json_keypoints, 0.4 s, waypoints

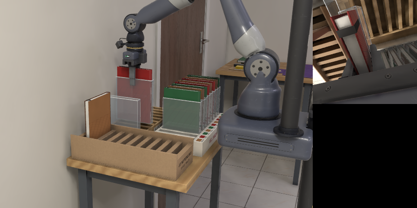R 531 39 233, 1 1 -100, 0 -100 -1, 23. Base. Camera -142 1338 564, 39 -88 -28, -91 -41 2
{"arm": {"points": [530.8, 38.9, 353.0, 531.5, 61.2, 233.1, 531.5, 17.8, 232.9]}, "base": [0.0, 0.0, 0.000]}

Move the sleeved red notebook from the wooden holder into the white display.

{"arm": {"points": [368.2, 33.4, 349.7, 368.6, 54.3, 229.8, 368.6, 13.6, 229.6]}, "base": [0.0, 0.1, 0.000]}
